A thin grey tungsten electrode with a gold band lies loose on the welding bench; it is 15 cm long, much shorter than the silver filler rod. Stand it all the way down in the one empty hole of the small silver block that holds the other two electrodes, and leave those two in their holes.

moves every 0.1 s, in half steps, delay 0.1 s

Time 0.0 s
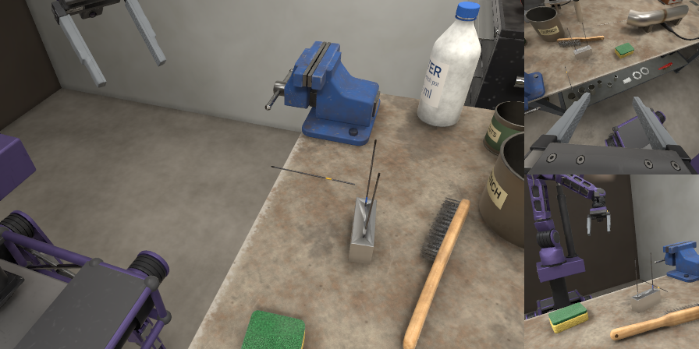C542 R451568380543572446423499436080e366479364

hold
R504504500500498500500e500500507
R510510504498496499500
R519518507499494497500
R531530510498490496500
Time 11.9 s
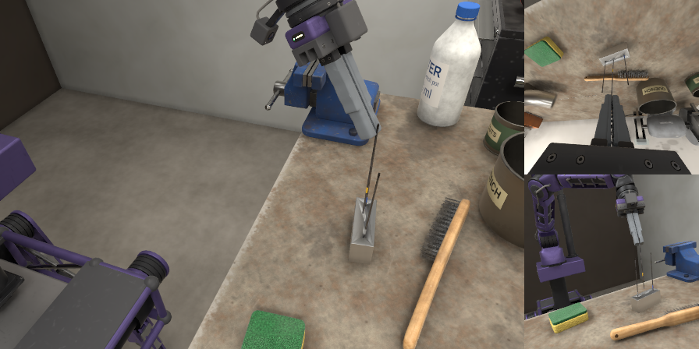C542 R529574348543583463566499575001e419511343

hold
hold
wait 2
R500504500
R500506500502500501500
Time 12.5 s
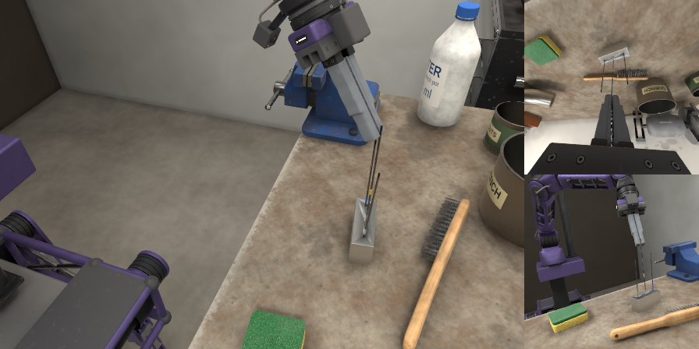C542 R530574347543582463566499575001e420511343

R500508500501500503500
R502508501
R501508503
R500504500
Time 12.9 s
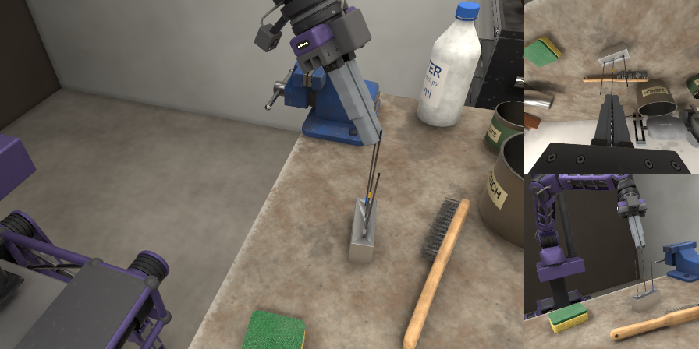C542 R530576348542583463566499575001e420512343

hold
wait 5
R497502501
R497504501
R500504500
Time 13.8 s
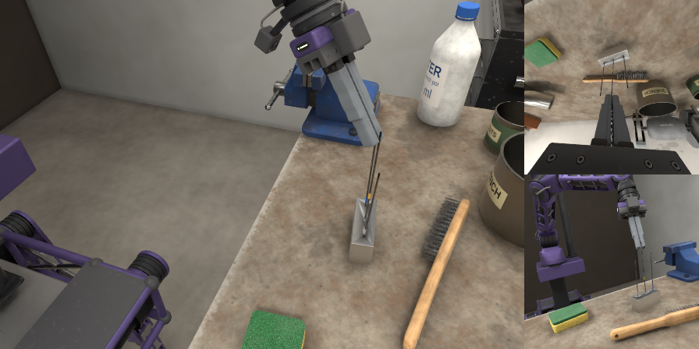C542 R530577348542583463566499575001e420512343

R500504500
R500504500
R500504500
R500506500
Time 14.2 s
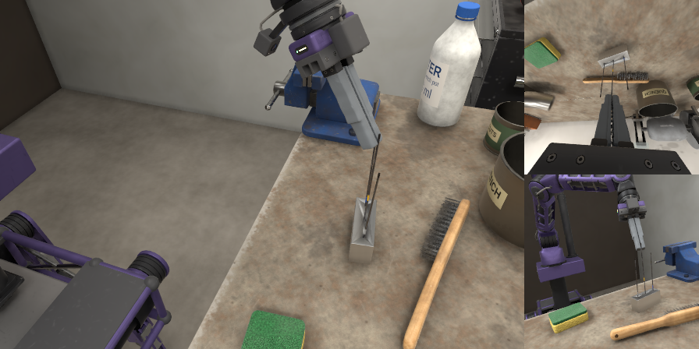C542 R529577348542583463566499575001e420512342

R500506500
R500508500
R500510500
R500510500
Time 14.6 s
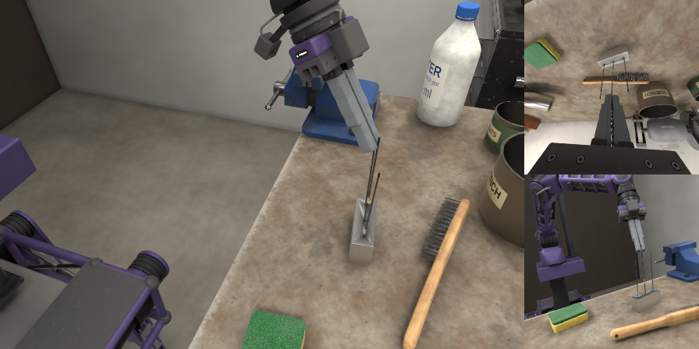C542 R529579348542583463566499575001e421513342

R500510500
R500512500
R500512500
R500512500
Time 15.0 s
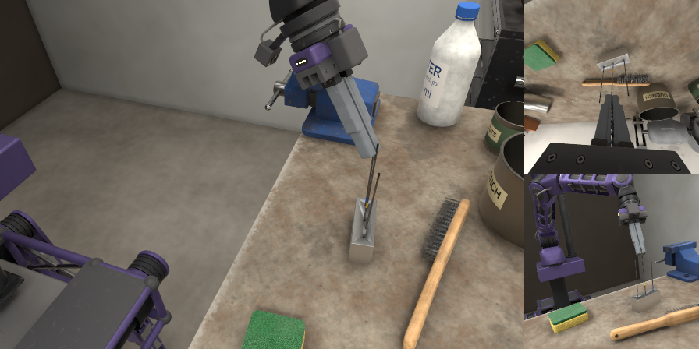C542 R529581348542583463566499575001e421513342

R500512500
R500512500
R500510500
R500510500
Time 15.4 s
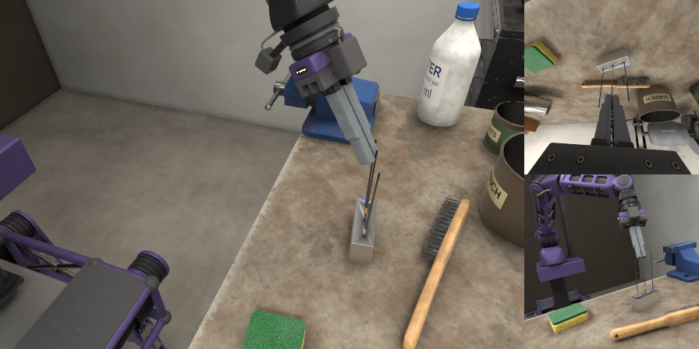C542 R529584348542583463566499575001e421514342

R500508500
R500508500
hold
R500504500
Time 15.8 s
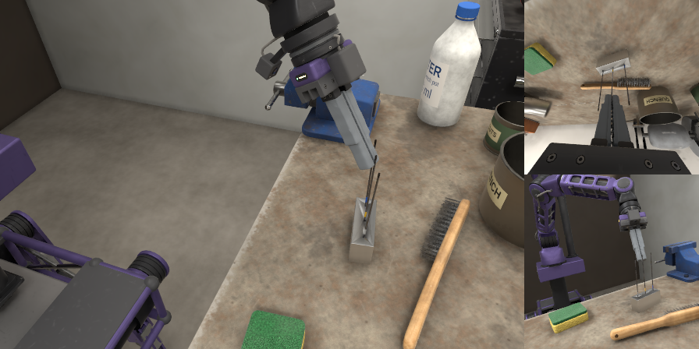C542 R529586348542583463566499575001e422515342

hold
hold
R500502500500500500511
hold
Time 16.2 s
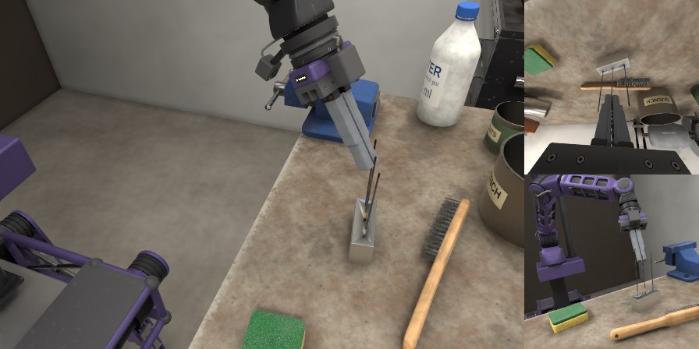C542 R529586348543583463566499575002e422515342

hold
R500500500
R499498502
R496494502
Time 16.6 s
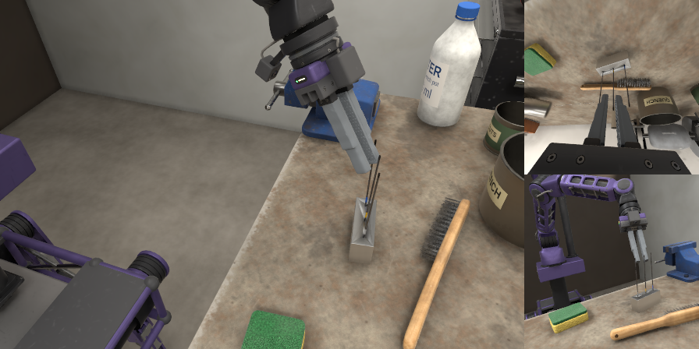C542 R529586348543583463566499575012e422515342

R491484506
R487474511
R481464516
R476452520
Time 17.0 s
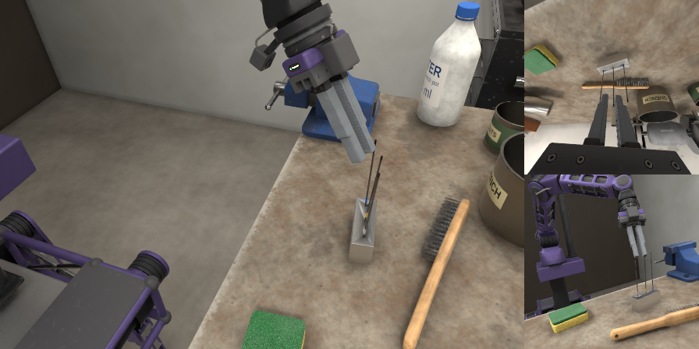C542 R527582350543583463566499575012e420512342

R474446524500500500540
R473444526500500500540
R475450522500500500540
R479460520500500500534
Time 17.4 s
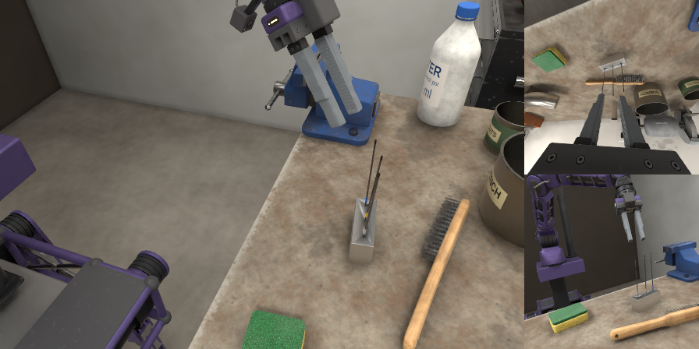C542 R522571355543582463566499575033e415506344

R484472514
R490480508
R493490503
hold
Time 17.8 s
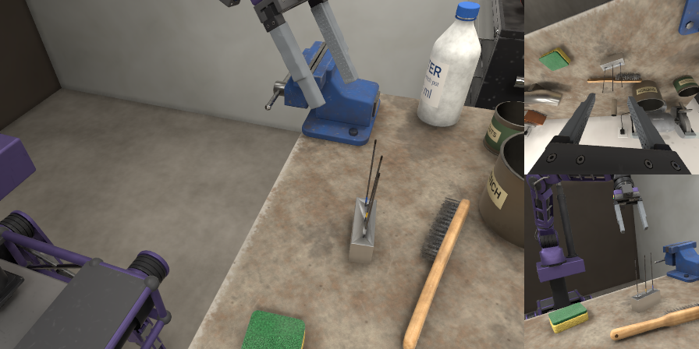C542 R518565357543582463566499575060e412502345

R500500500
hold
hold
hold
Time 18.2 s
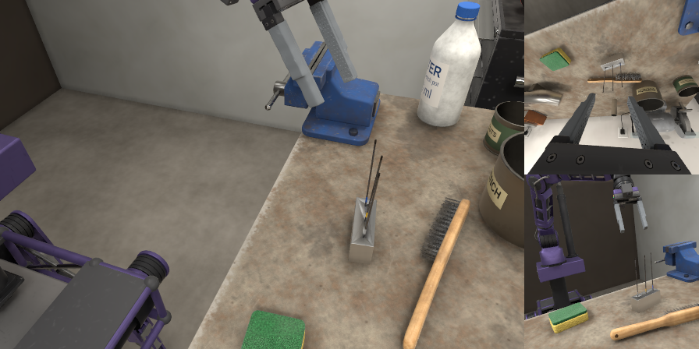C542 R518565357543583463566499575060e411502345

hold
hold
hold
hold
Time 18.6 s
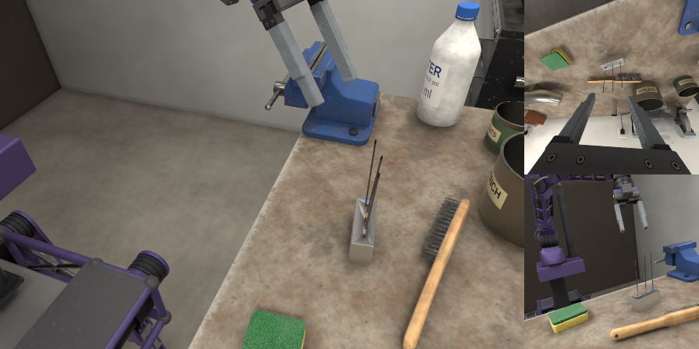C542 R518565357543583463566499575060e411502345

done
